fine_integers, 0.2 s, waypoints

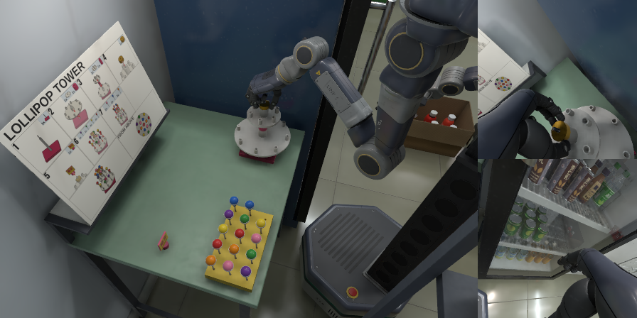R 201 -199 810, 0 0 -100, 100 0 0, 96, tips 15 -12 123, 21 106 124, 4 106 125, -13 107 122, -28 104 102. L 420 252 985, -1 0 -100, -87 -49 1, 28, tips 15 -24 125, 24 -67 126, 7 -67 126, -10 -40 66, -21 -39 60. Base. Camera -102 799 1652, 48 -41 -78, -66 -75 -1
20078,-19884,81045,-22155,-22265,57,9600,1498,-1201,12307,2110,10568,12423,397,10622,12529,-1253,10671,12162,-2814,10437,10222,41996,25214,98475,27121,-15766,-74,2798,1484,-2435,12454,2407,-6744,12581,657,-6722,12571,-957,-3979,6613,-2109,-3873,5966,0,0,0

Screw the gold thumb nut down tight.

20125,-19856,81041,-22159,-22270,73,9600,1493,-1193,12310,2112,10562,12425,394,10616,12531,-1256,10666,12164,-2816,10434,10224,41977,25161,98451,27047,-15881,-76,2275,1538,-2555,12446,2407,-6284,12580,657,-6361,12569,-968,-3998,6521,-2091,-3863,5971,75,53,-10
